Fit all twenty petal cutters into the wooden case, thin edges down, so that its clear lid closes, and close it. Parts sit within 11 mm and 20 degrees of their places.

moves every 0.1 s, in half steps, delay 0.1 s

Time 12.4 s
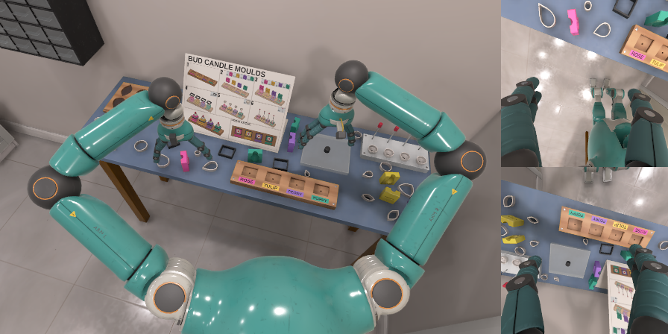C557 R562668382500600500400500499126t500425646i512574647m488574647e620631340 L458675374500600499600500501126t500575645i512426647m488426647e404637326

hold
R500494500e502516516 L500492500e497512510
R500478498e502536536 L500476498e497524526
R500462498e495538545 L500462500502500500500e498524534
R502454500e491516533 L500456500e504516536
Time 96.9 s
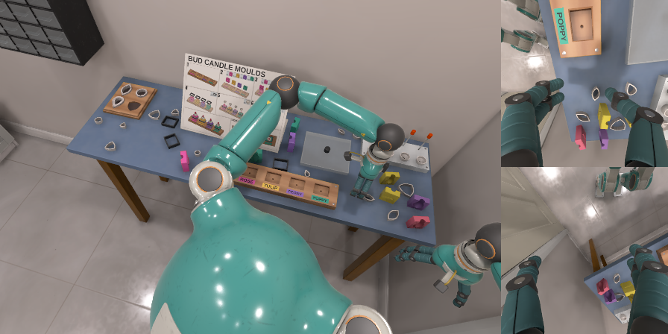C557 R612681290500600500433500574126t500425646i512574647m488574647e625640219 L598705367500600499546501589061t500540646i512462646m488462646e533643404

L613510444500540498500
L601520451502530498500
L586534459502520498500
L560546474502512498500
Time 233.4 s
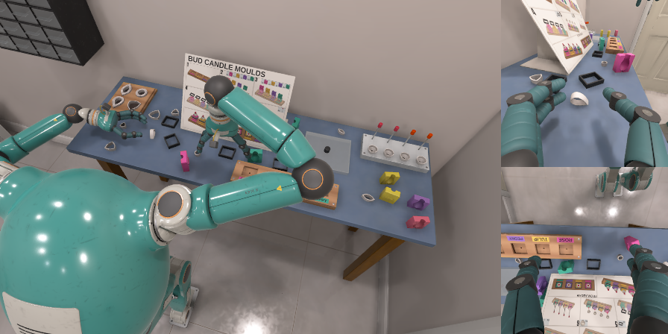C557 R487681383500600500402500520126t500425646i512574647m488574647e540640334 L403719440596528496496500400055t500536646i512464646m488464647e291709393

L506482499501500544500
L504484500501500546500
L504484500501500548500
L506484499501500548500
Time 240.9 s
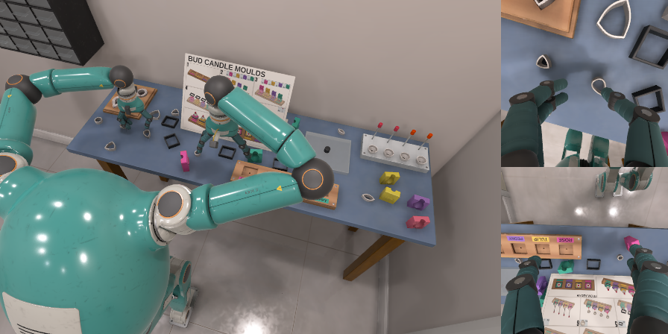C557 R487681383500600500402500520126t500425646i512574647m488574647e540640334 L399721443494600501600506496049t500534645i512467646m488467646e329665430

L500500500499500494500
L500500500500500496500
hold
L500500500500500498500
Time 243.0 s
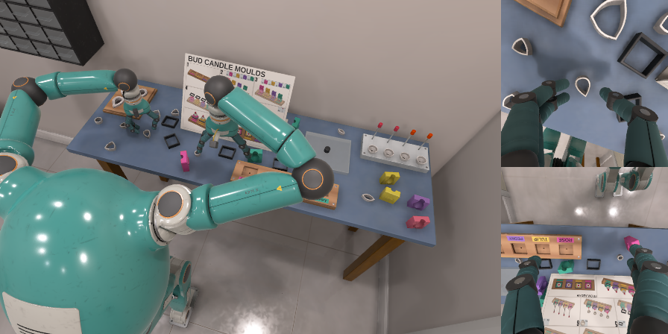C557 R487681383500600500402500520126t500425646i512574647m488574647e540640334 L406724442500600500599500516044t500532645i512470647m488470646e332668430

L500522500
L500526500t500495500i500505500m500504500
L498524500t500495500i500505500m500504500
L498520500t500495500i500505500m500504500
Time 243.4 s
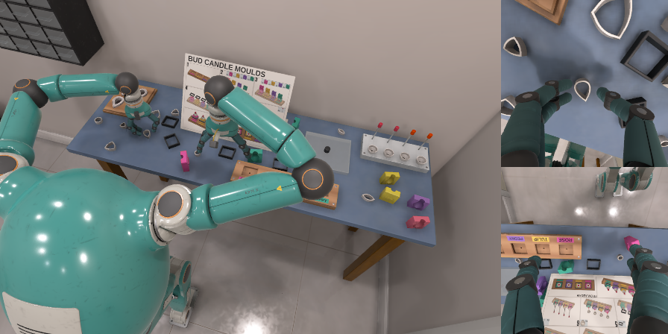C557 R487681383500600500402500520126t500425646i512574647m488574647e540640334 L406728442500600500599500516035t500527645i512475646m488474646e332670430

L500512500t500495500i500505500m500504500
Lt500495500i500505500m500504500
Lt500495500i500505500m500504500
Lt500495500i500505500m500504500
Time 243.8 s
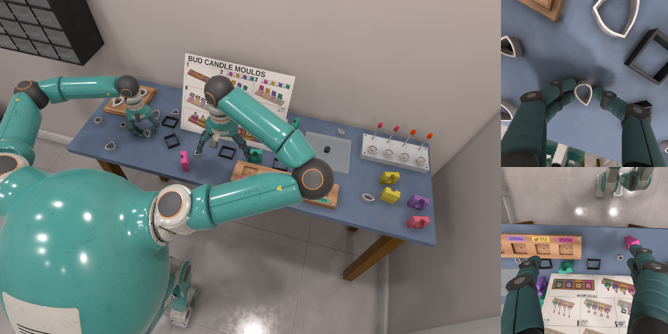C557 R487681383500600500402500520126t500425646i512574647m488574647e540640334 L406730442500600500599500516024t500520645i512480647m488478646e332671430

Lt500499500i500501500m500504500
Lt500501500m500504501
Lm500504501
Lm500502500
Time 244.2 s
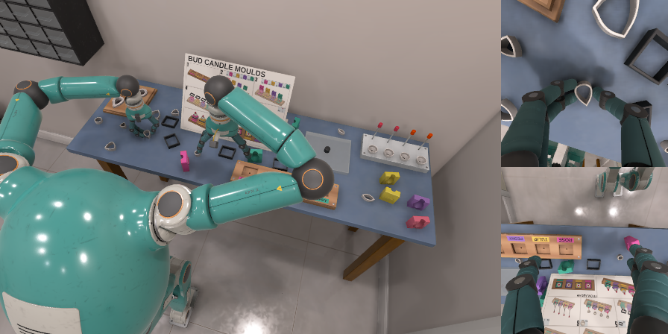C557 R487681383500600500402500520126t500425646i512574647m488574647e540640334 L406730442500600500599500516021t500520646i512481647m488482647e332671430

Lt500495498i500503499m500501499
Lt500491497i500506498m500503498
Lt500494498i500503499m500501499
Lt500495499i500504499m500503499
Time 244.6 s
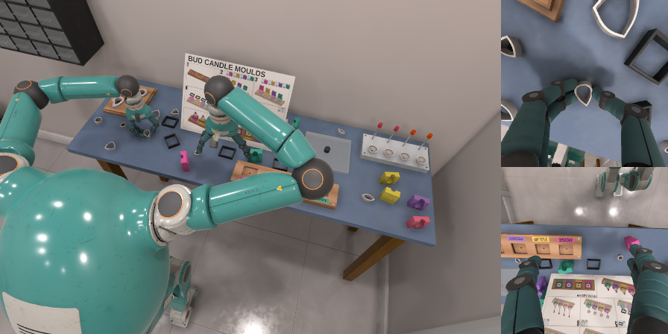C557 R487681383500600500402500520126t500425646i512574647m488574647e540640334 L406730442500600500599500516019t500518645i512482646m488483647e332671430

Lt500495499i500505499m500504499
Lm500505498
Lt500494498
hold
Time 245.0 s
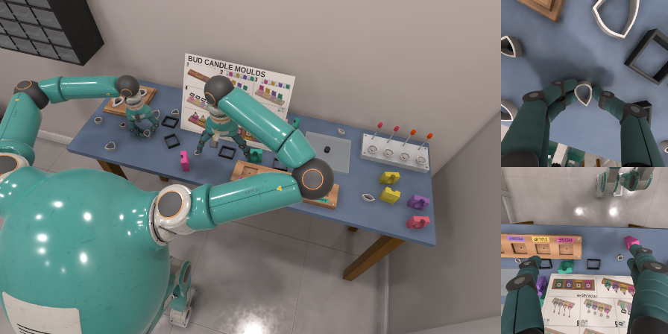C557 R487681383500600500402500520126t500425646i512574647m488574647e540640334 L406730442500600500599500516019t500519646i512482647m488483646e332671430

L500498500i500505498
L500482502
L496464504
L489452513500502500500t500493498
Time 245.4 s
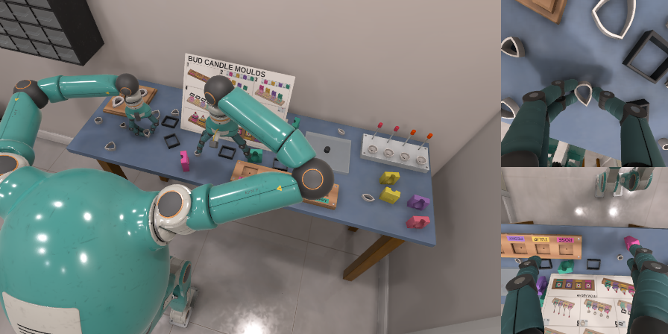C557 R487681383500600500402500520126t500425646i512574647m488574647e540640334 L406727443500600500599500516019t500518645i512482646m488483646e332670430

L478452524500508500500
L463464546500520500500i500506499
L446480564500532500500i500506498
L430492582500544500500m500505498
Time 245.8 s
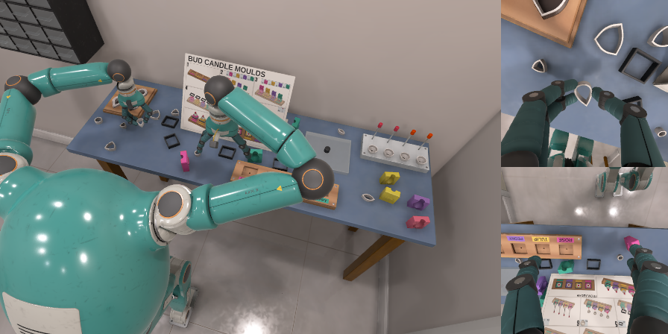C557 R487681383500600500402500520126t500425646i512574647m488574647e540640334 L400719450500600500600500505018t500518645i512482647m488483646e329666430

L423496593500550500500
L423498595500552500500t500492497i500507498m500506498
L429500588500550500500
L436502577502544500500
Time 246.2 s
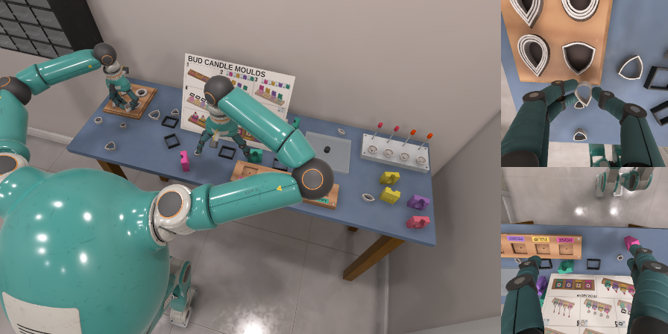C557 R487681383500600500402500520126t500425646i512574647m488574647e540640334 L384718469501600499595499470018t500518645i512482646m488483646e322665428

L443502568502536500500
L454506555502524502500
L464510544502514502500
L481516526502508500500
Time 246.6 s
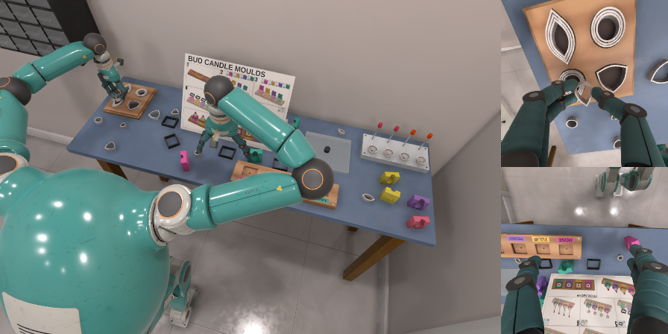C557 R487681383500600500402500520126t500425646i512574647m488574647e540640334 L372719483500600500586500450018t500518645i512482646m488483646e322665427

L493520511
L498516502
hold
L500502500
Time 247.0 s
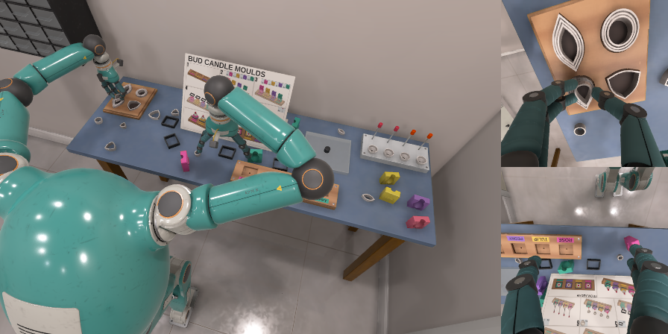C557 R487681383500600500402500520126t500425646i512574647m488574647e540640334 L370722485501600500585500447018t500518645i512482646m488483646e322667428

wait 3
L496500498
L491502495500498500500
L491504495
L496504496
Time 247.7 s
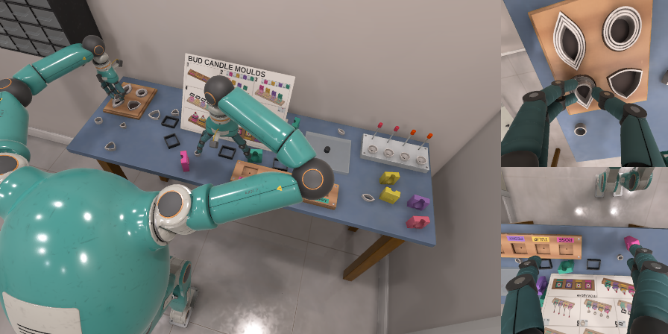C557 R487681383500600500402500520126t500425646i512574647m488574647e540640334 L369723485501600500585500448018t500518645i512482646m488483646e321667427

L498504498
L500506500
hold
L500504500
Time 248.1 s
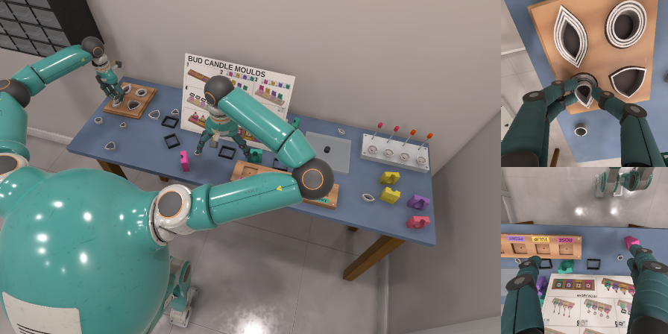C557 R487681383500600500402500520126t500425646i512574647m488574647e540640334 L369724484501600501586500448018t500518645i512482646m488483646e320667427

hold
hold
hold
Lt500496499i500504499m500503500
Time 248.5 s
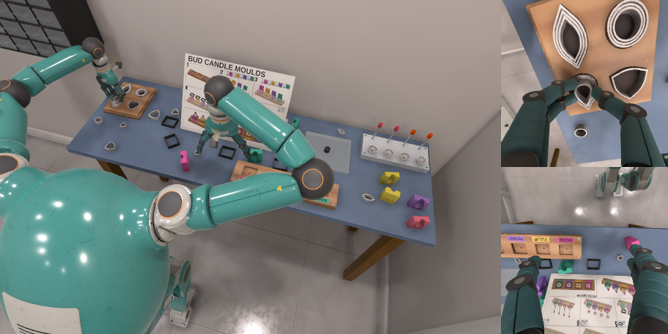C557 R487681383500600500402500520126t500425646i512574647m488574647e540640334 L369724484501600500586500448018t500518645i512482646m488483646e320668427

L500502500t500501500i500501500m500501500
L500500500t500502500i500498500m500499500
Lt500502500i500497500m500497500
L500496500t500503500i500495500m500495500
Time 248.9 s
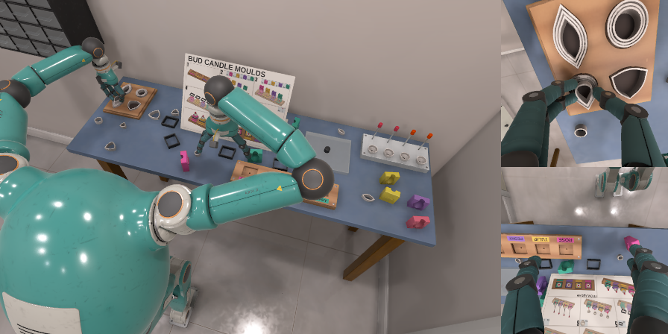C557 R487681383500600500402500520126t500425646i512574647m488574647e540640334 L369724484501600500586500448021t500520646i512481647m488482646e320668427

L500492500t500508500i500491500m500491500
L504480500t500515500i500484500m500484500
L510472495500502500500t500515500i500485500m500485500
L527478489500514500500m500489500
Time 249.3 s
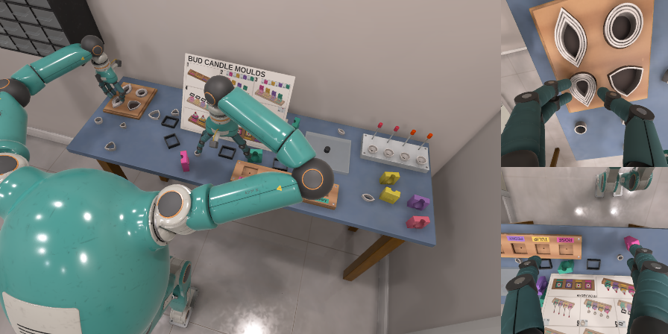C557 R487681383500600500402500520126t500425646i512574647m488574647e540640334 L369721484501600501585500448043t500531646i512470647m488471647e320667427

L544488481500528500500
L562496475500552502500e531492511
L570498473500574502500
L577498470500590500500
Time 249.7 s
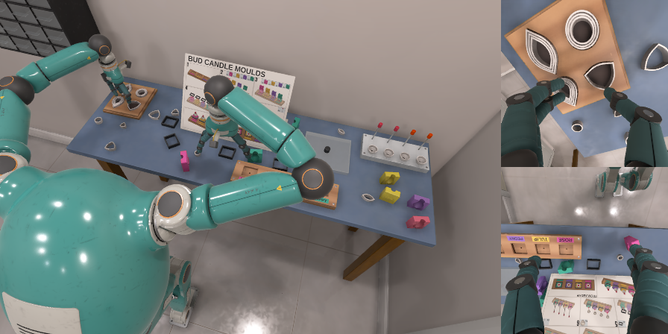C557 R487681383500600500402500520126t500425646i512574647m488574647e540640334 L380719480500600501567500426058t500538646i512463647m488463646e324665428

L577500468498596500500
L575500468500594500500
L571502470500588500500
L562502475500576500500
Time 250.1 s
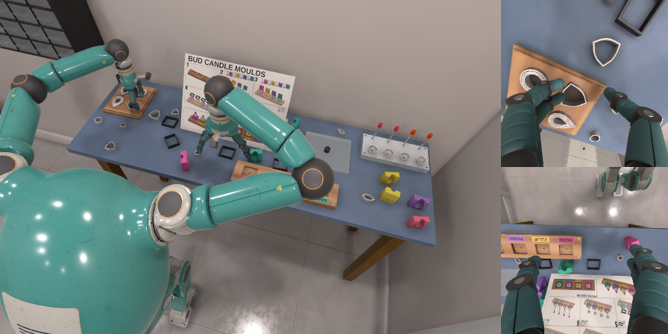C557 R487681383500600500402500520126t500425646i512574647m488574647e540640334 L396719473500600500505500400058t500538646i512463647m488463646e333665431

L556504478500564500500
L548508481500548500500
L539512484500532500500
L525518489500516500500
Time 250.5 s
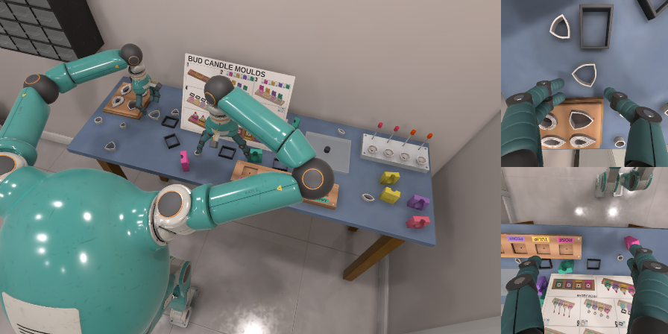C557 R487681383500600500402500520126t500425646i512574647m488574647e540640334 L407720469500600500462500407058t500538646i512463647m488463646e342666432

L510520497500506500500
L502516500
L500508500
hold
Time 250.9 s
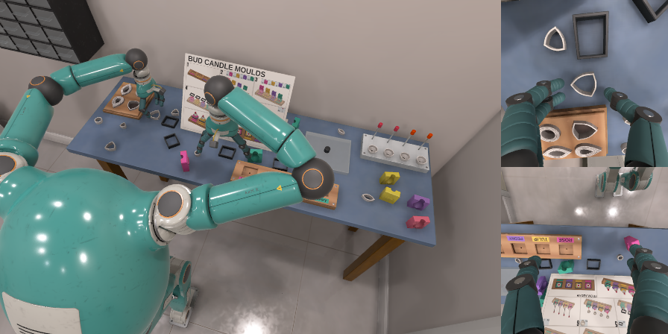C557 R487681383500600500402500520126t500425646i512574647m488574647e540640334 L410723468500600500458500409058t500538646i512463647m488463646e344668432

L500502500
hold
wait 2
L498512498t500495500i500505500m500505500
L498522496500498500500
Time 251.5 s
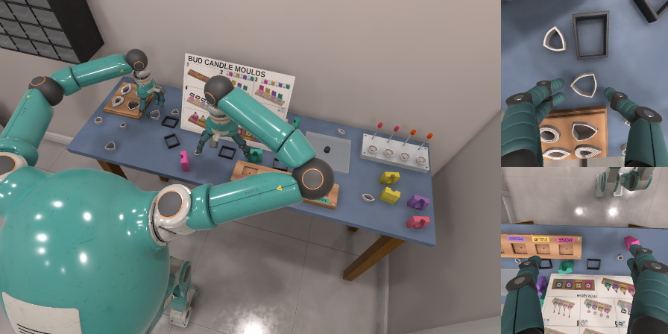C557 R487681383500600500402500520126t500425646i512574647m488574647e540640334 L410724468500600500458500409058t500538646i512463647m488463646e344668432

L498526496t500495500i500505500m500505500
L500522498t500494500i500505500m500505500
L500518500t500494500i500505500m500505500
L500512500t500494500i500505500m500505500
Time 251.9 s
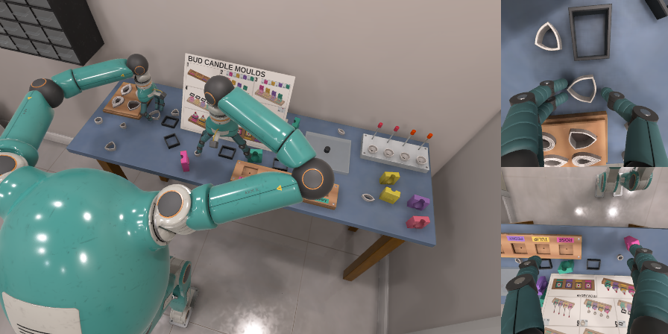C557 R487681383500600500402500520126t500425646i512574647m488574647e540640334 L409729467500600500459500409047t500532646i512468647m488468647e344671432

L500506500t500494500i500505500m500505500
Lt500494500i500505500m500505500
Lt500499500i500505500m500501500
Lt500496498i500502499m500502499
